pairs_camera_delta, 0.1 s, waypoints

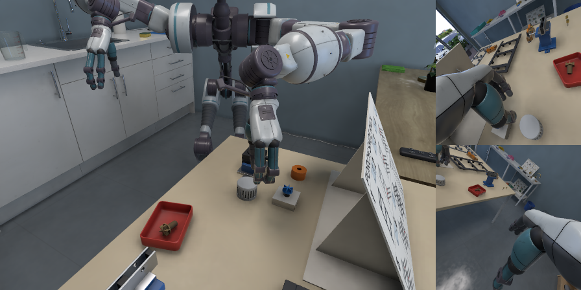R -386 -235 927, 0 87 50, -11 49 -86, 119, tips 21 -14 152, 30 130 154, 6 130 155. L 100 61 648, 0 88 48, -16 -48 87, 37, tips 22 -29 153, 33 -87 154, 9 -87 154. Base. Camera 1240, 0 -87 -50

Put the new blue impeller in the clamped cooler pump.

R: position x=+0 y=+0 z=+0 rotation rx=+0.1 ry=-0.1 rz=+0.2 | L: position x=+71 y=-14 z=+24 rotation rx=+0.7 ry=+0.2 rz=-0.3 grip=+1 thumb thumb_x=+0 thumb_y=+0 thumb_z=+0 index index_x=+0 index_y=+0 index_z=+0 middle middle_x=+0 middle_y=+0 middle_z=+0 | base forward=+0 left=+0 turn_left=+0.0
